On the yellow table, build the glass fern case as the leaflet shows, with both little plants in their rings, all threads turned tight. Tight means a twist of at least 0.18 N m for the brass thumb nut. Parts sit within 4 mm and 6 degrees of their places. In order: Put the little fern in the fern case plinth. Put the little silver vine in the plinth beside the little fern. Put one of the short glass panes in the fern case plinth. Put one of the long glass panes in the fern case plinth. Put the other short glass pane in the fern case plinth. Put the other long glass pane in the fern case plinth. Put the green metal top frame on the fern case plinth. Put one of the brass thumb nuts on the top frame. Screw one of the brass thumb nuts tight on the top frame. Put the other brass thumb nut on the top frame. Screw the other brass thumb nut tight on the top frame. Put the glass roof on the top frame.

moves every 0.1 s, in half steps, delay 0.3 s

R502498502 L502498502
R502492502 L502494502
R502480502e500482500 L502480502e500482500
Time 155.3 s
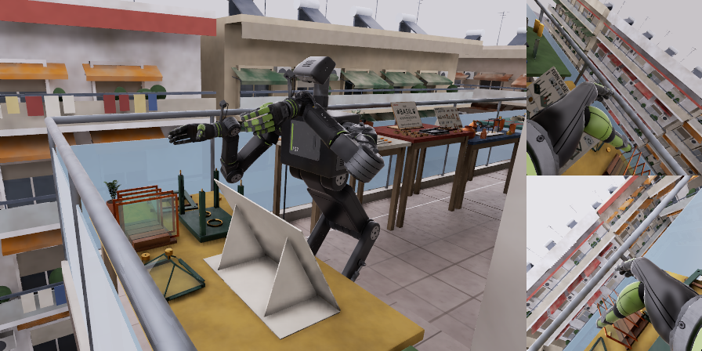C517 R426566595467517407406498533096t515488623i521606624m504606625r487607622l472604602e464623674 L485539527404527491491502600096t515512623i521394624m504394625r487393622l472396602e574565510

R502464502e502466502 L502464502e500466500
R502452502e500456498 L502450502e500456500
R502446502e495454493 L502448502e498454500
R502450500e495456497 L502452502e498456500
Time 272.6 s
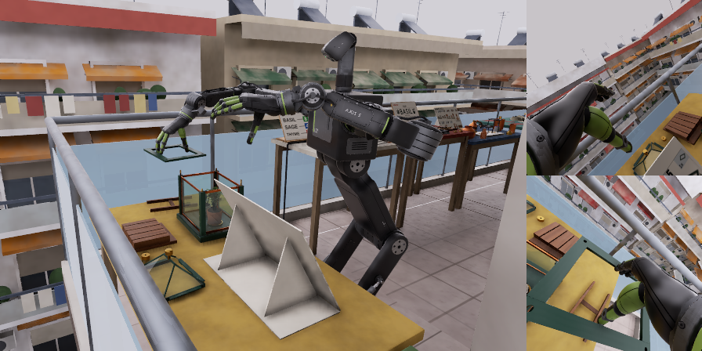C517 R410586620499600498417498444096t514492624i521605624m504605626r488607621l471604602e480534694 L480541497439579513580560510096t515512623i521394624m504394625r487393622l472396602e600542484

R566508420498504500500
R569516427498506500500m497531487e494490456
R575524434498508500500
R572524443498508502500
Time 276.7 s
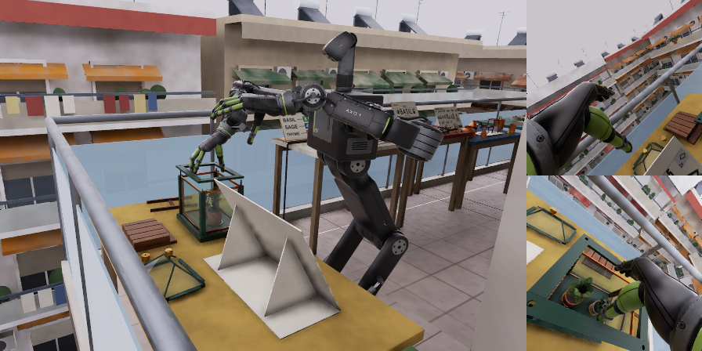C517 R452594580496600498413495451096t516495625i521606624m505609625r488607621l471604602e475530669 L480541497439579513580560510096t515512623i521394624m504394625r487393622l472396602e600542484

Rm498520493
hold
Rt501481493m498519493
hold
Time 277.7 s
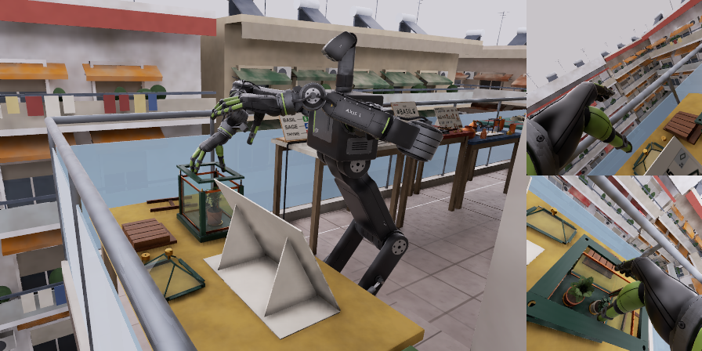C517 R452594580496600498413495451096t516496625i521606624m504609625r488607621l471604602e475530669 L480541497439579513580560510096t515512623i521394624m504394625r487393622l472396602e600542484

hold
Rm499516495
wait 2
Rm499516495
Rt502483494
Rm499515496
hold
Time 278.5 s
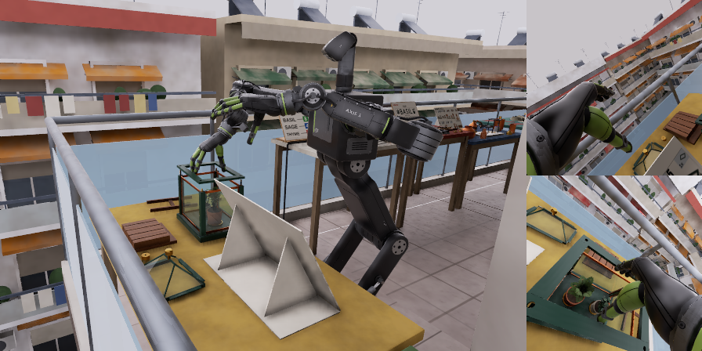C517 R452594580496600498413495451096t516494625i521606624m504608625r488607621l471604602e475530669 L480541497439579513580560510096t515512623i521394624m504394625r487393622l472396602e600542484

hold
hold
Rm499515495
hold
R503498504502498500500t500483493
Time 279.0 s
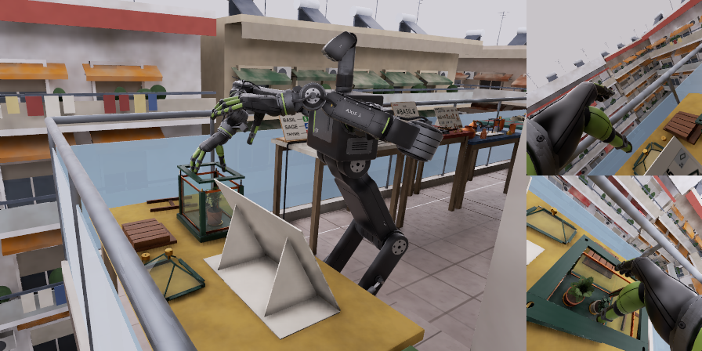C517 R452594580496600498413495451096t516494625i521606624m504607626r488607621l471604602e475530669 L480541497439579513580560510096t515512623i521394624m504394625r487393622l472396602e600542484

R503502506504496499500
R503502506504496499500
R503502506
R505500503
Rm500517495
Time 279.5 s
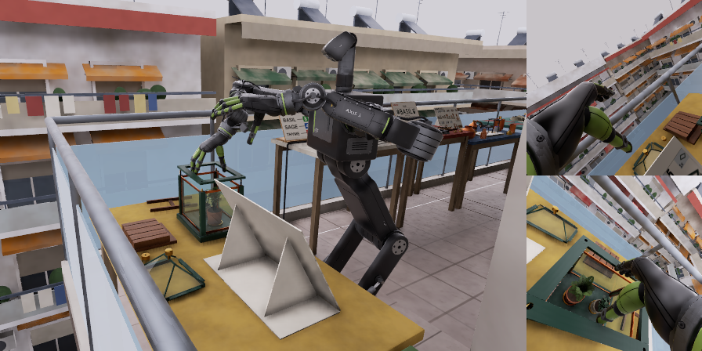C517 R452595580496600499413496450096t516492624i521606624m504606625r488607621l471604602e475530669 L480541497439579513580560510096t515512623i521394624m504394625r487393622l472396602e600542484

R502498502
R500498502
R499498504m499517495
R499498504
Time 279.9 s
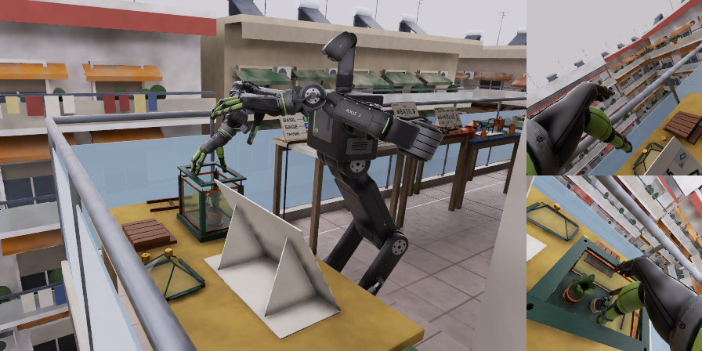C517 R453596580496600500414497449096t516492624i521605624m504606625r488607621l471604602e475530669 L480541497439579513580560510096t515512623i521394624m504394625r487393622l472396602e600542484

R501498504
R503498504m498518495
R503500504
R503500506
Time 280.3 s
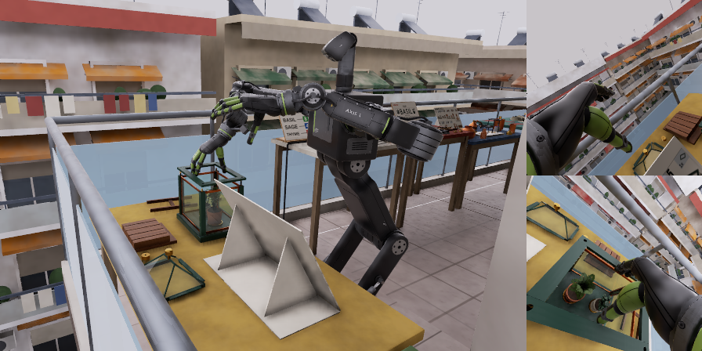C517 R452596580496600500414497449096t516492624i521605624m505606625r488607621l471604602e475531669 L480541497439579513580560510096t515512623i521394624m504394625r487393622l472396602e600542484

R505500505
R505498503
R504498501
R502498502t503483494
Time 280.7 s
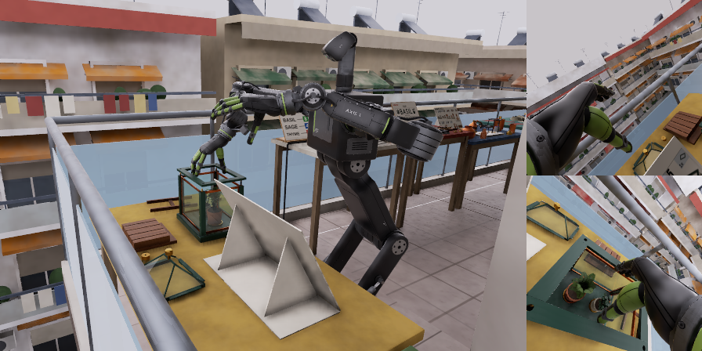C517 R452597581496600500414497449096t515493624i521606624m504606626r488607621l471604602e475531669 L480541497439579513580560510096t515512623i521394624m504394625r487393622l472396602e600542484

hold
hold
R500496502
Rt503482493m498516495
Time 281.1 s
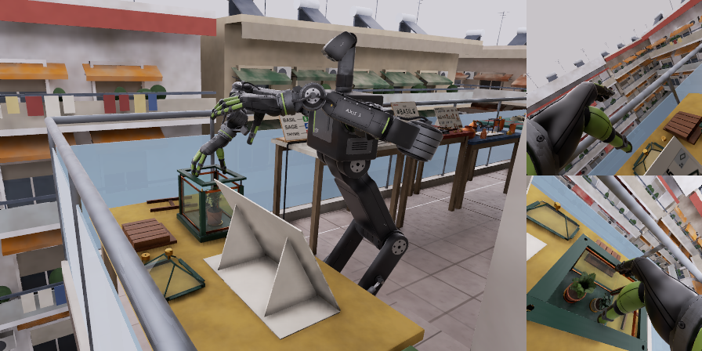C517 R453597581496600500414497449096t515493625i521606624m504607626r488607621l471604602e475531669 L480541497439579513580560510096t515512623i521394624m504394625r487393622l472396602e600542484

R502496502500500500500
Rt502481493
hold
hold
hold
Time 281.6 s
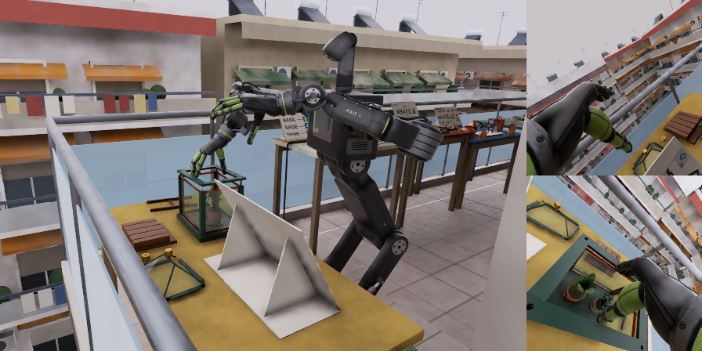C517 R452597581496600500414497449096t516493625i521606624m504607626r488607621l471604602e475531669 L480541497439579513580560510096t515512623i521394624m504394625r487393622l472396602e600542484

R500496502t503481492
R500496500500502500500t503480492
R500496498500504500500m498516494
hold
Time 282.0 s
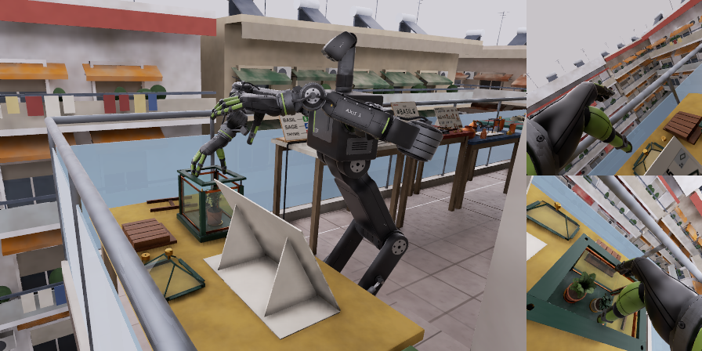C517 R453597580497600500414497449096t515493624i521606624m504607626r488607621l471604602e475531669 L480541497439579513580560510096t515512623i521394624m504394625r487393622l472396602e600542484

R500496500
Rm499517495
hold
Rt502482493
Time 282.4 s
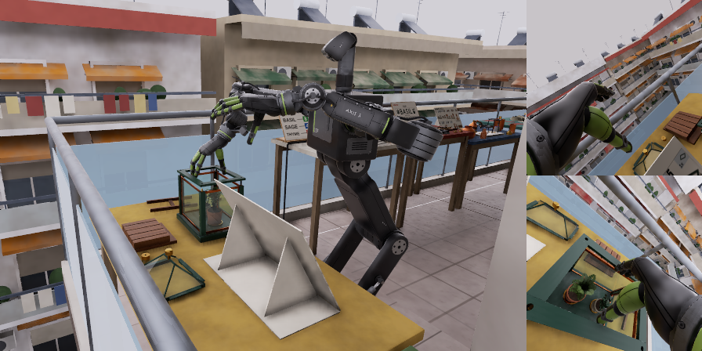C517 R452597580497600501413497450096t516492624i521606624m504606625r488607621l471604602e475532668 L480541497439579513580560510096t515512623i521394624m504394625r487393622l472396602e600542484

hold
R501496504t501483493
Rm500518496
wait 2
R503496504m499518495
Rt501483493
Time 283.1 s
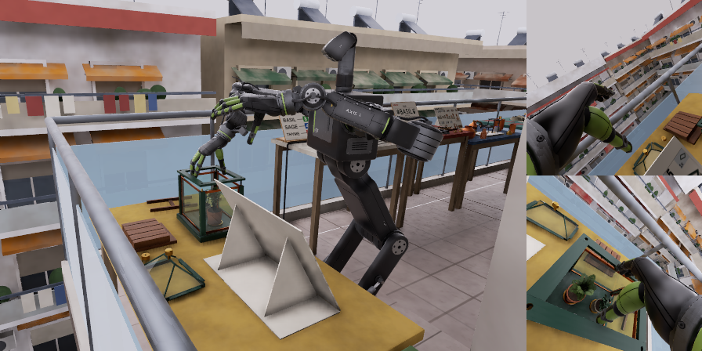C517 R452597580497600501413497450096t516492624i521605624m504606625r488607621l471604602e475532667 L480541497439579513580560510096t515512623i521394624m504394625r487393622l472396602e600542484

Rt501484493
hold
R502496502m499519494
Rt500483493
hold
Rt500484494
Rm499518494
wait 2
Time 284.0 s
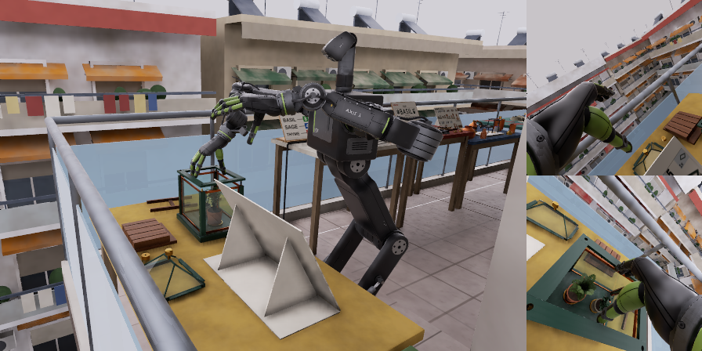C517 R452598580497600501413497450096t516493625i521606624m504606626r488607621l471604602e475532667 L480541497439579513580560510096t515512623i521394624m504394625r487393622l472396602e600542484

Rt501483493
hold
hold
hold
Rt502483493
hold
hold
hold
Rm499517494
hold
Rm499517495
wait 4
R502498502502502502500
R502500502503502504500t501484494
R502504502503500504500
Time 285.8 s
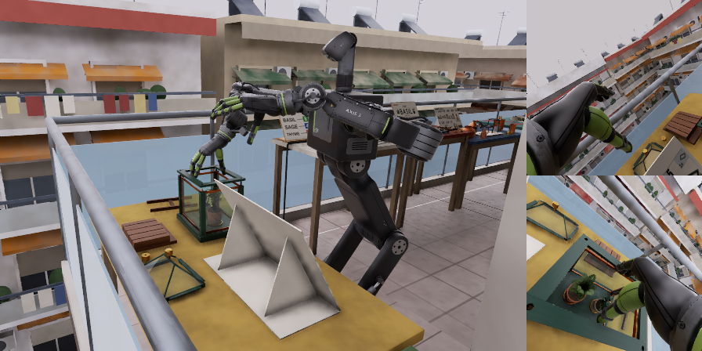C517 R452597580497600501413497450096t516493625i521606624m504606625r488607621l471604602e475532667 L480541497439579513580560510096t515512623i521394624m504394625r487393622l472396602e600542484

R505510503503500504500
R503512504
R503510504
hold
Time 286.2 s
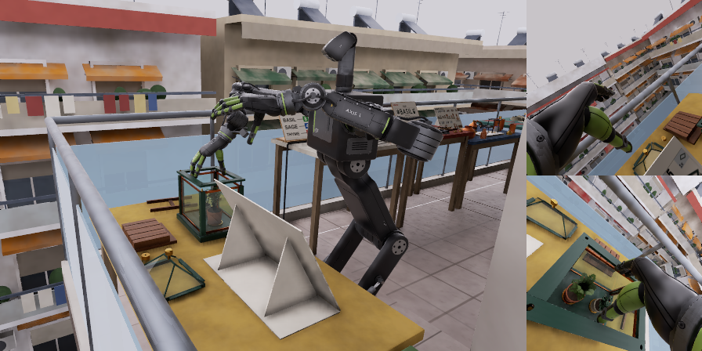C517 R452598580495600502413497451096t516493625i521606624m504607625r488607621l471604602e475532666 L480541497439579513580560510096t515512623i521394624m504394625r487393622l472396602e600542484

hold
R500496502t502483493
hold
hold
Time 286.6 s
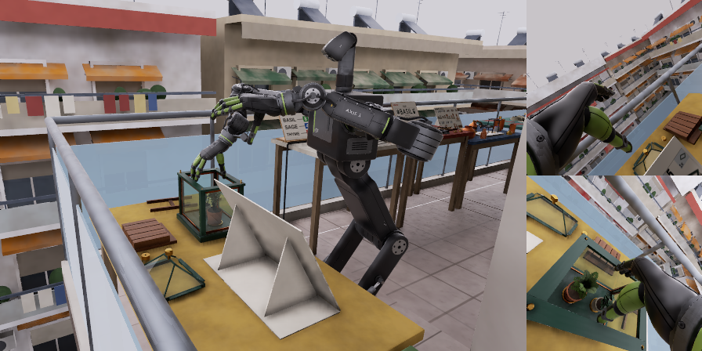C517 R452601580494600503413496451096t516493625i521606624m504607625r488607621l471604602e475533665 L480541497439579513580560510096t515512623i521394624m504394625r487393622l472396602e600542484

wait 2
Rt501493497i500496501m499507498r499496500l501498502
Rt500499499i500494501m500498500r499495500l501497502
Rt499500500m500496500r500495500
Rt499501500m500494500r500496500
Rm500494500
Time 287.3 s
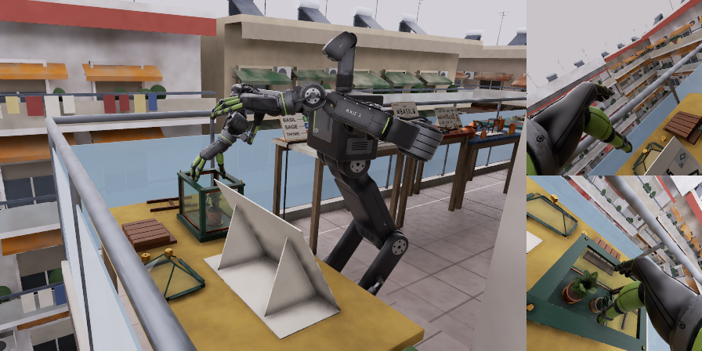C517 R452601580494600503413496451096t516493624i521603625m504607625r488605621l472603603e475534665 L480541497439579513580560510096t515512623i521394624m504394625r487393622l472396602e600542484

Rt500509502i500494501m500498500l500498501
Rt500499500i500499500m500498500l500501499
Rt500505502i500496501m500497501l500499501
Rt500513502i500493502m500494501
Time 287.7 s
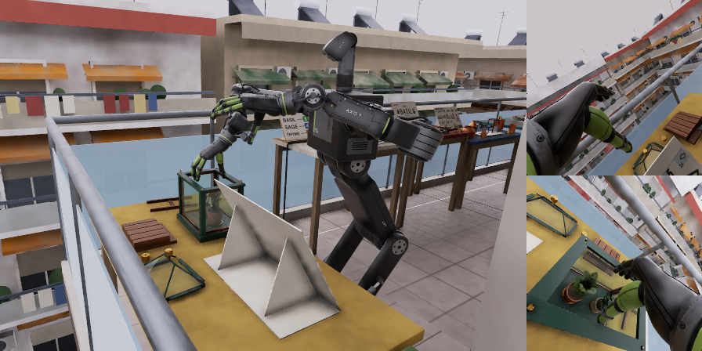C517 R452601580494600503413496451092t515494624i521600625m504602625r487600621l472601604e475533665 L480541497439579513580560510096t515512623i521394624m504394625r487393622l472396602e600542484

Rt500497499i500501500m500499500
Rt500501500i500499500m500499500
R503496504t500491497i500504498m500498499r500496500
R503476504t500498499i500499499m500497500r500495500l500498501
